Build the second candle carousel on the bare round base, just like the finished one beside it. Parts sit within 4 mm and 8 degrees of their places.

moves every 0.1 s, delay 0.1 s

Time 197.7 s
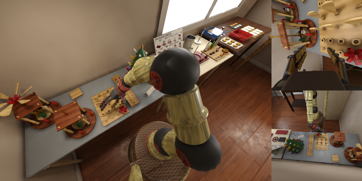C557 R446675324439573469564568536083e522542287

R539511507515498472500
R538511507515498472500
R533513506513498475500
R527514505511498480500
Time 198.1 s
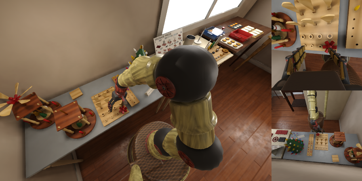C557 R464681327478597487583526549090e522536280

R520514503508499485500
R513511502506499490500
R507508501
R503505500
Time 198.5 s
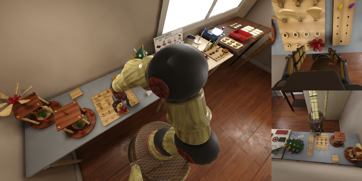C557 R472686328499600498585502552090e518536281

R501502500
R500500499501500500500
hold
R501498499
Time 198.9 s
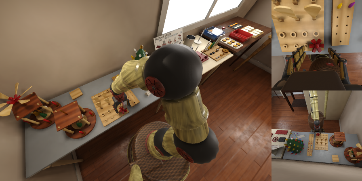C557 R473688329502600500585499553090e517537282

hold
hold
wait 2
R501501500
R501505501
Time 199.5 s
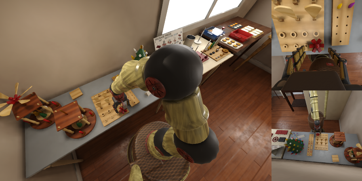C557 R473688329502600500585499553090e517537282

R501512502
R500518502499500500500
R501522501
R501522500
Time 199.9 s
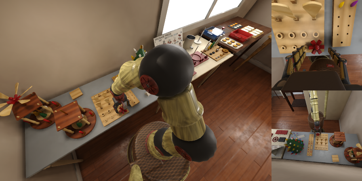C557 R472693329502600500585499553090e514539285

R502517499
R501510499
hold
R501500499
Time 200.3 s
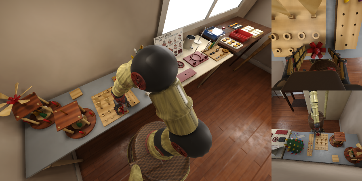C557 R473701329502600499585499553090e510542290

hold
R501499499500500501460
R501499500500500501460
R502499500500500500460
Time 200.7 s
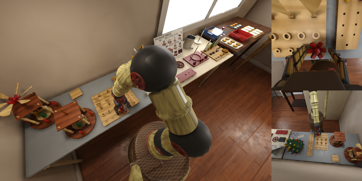C557 R473701329501600499585499553090e510543290

R501498500
hold
hold
hold
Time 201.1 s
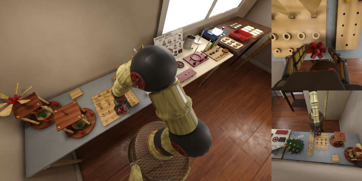C557 R473701329502600499585499553089e510543290

R501499499500500500460
R501499499500500500460
R501499499500500500490
R501499500500500501490
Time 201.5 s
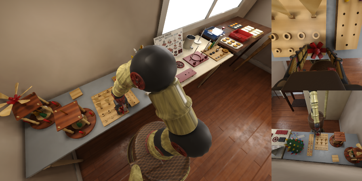C557 R472701329502600499585499553074e510543290

R501499500500500501490
hold
R501499499
hold
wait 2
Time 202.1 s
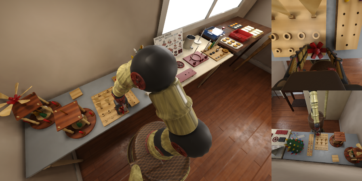C557 R473701329501600499585500553074e510542290

hold
R501495500
R501490500
R501482500
R501474499
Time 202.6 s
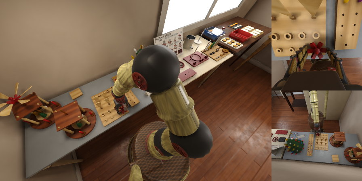C557 R473699329501600499585500553074e511542289

R495464498500501500500
R489459496500502499500
R478456495500504499500
R469456493500506500500
